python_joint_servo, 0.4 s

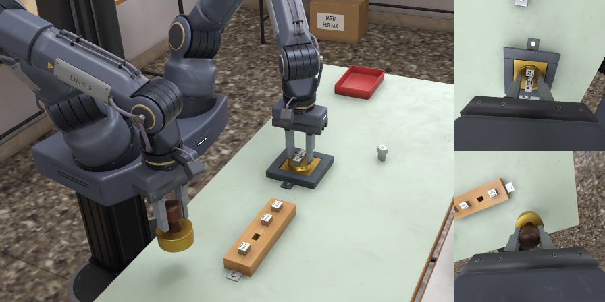R joints 40 23 40 97 -37 69 -160, 445 -323 123, 0 0 -100, -12 -99 0, 35. L joints -14 41 9 98 -31 53 -38, 462 69 42, 0 0 -100, -99 -16 0, 32. Torso joints 406. Base. Camera 1064 -891 782, -55 64 -54, 79 61 -7
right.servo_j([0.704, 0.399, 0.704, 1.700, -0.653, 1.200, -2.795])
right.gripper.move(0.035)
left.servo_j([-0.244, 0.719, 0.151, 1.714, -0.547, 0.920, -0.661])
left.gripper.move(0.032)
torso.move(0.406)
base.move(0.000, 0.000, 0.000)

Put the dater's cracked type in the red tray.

right.servo_j([0.703, 0.398, 0.705, 1.700, -0.653, 1.201, -2.795])
right.gripper.move(0.025)
left.servo_j([-0.244, 0.719, 0.151, 1.715, -0.547, 0.921, -0.660])
left.gripper.move(0.000)
